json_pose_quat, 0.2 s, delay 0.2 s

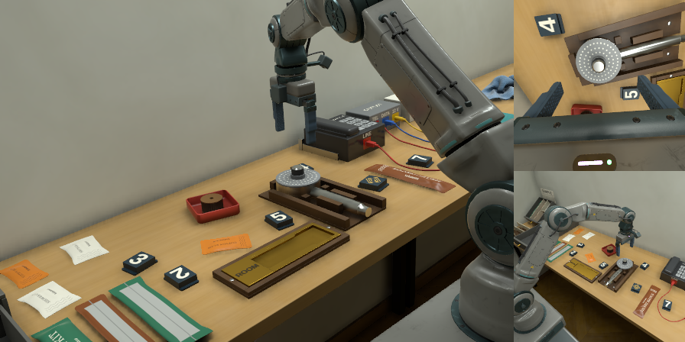R 662 -150 159, 0 0 -100, -99 14 0, 110. Camera -254 667 571, 74 -56 -38, -63 -77 -8
{"arm": {"position": [0.662, -0.150, 0.159], "rotation": [0.001, 0.658, -0.753, 0.001], "gripper": 0.110}}

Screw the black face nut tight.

{"arm": {"position": [0.661, -0.151, 0.161], "rotation": [-0.001, 0.663, -0.749, 0.003]}}
